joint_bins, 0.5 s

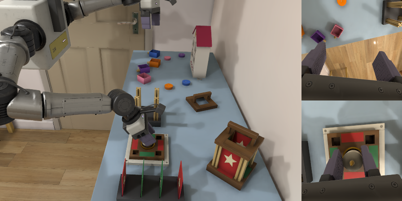R joints 83 76 -96 103 -110 48 30, 546 -457 64, 52 6 -85, 10 -99 -1, 37. L joints 102 16 -76 86 100 -99 -128, 529 -1 323, 6 -13 -99, -36 -93 10, 94. Torso joints 507. Base. Camera 571 -1062 617, -3 83 -55, 100 5 1

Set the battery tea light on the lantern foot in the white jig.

124 127 127 126 126 123 127 97 128 128 128 128 128 128 128 255 128 128 128 128
